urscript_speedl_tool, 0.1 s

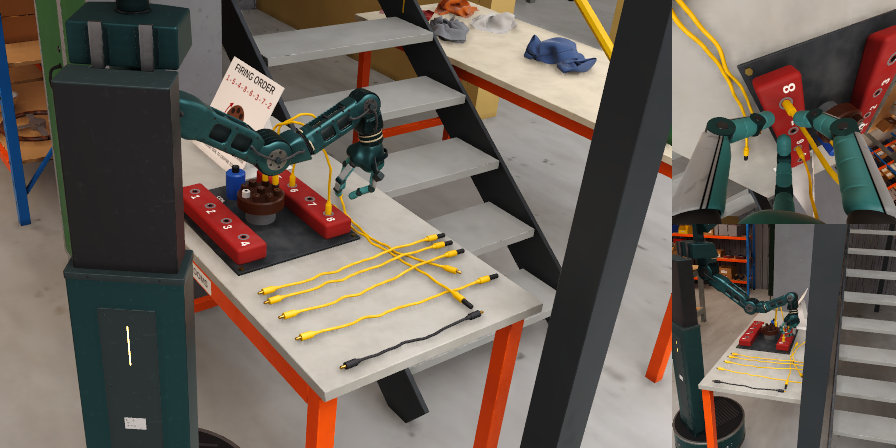R 80 960 1852, -40 91 9, -90 -41 17, 27, tips 0 -22 152, 19 11 152, -19 11 152. Base. Camera 1952, 3 50 87, 100 -6 0

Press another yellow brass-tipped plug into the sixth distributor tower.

speedl(in_tool([0.000, 0.000, 0.000, 0.00, 0.00, 0.00]), a=5)
rq_move(206)
set_thumb([0.000, 0.000, 0.000])
set_index([0.000, 0.000, 0.000])
set_middle([0.000, 0.000, 0.000])
set_base([0.000, 0.000, 0.00])
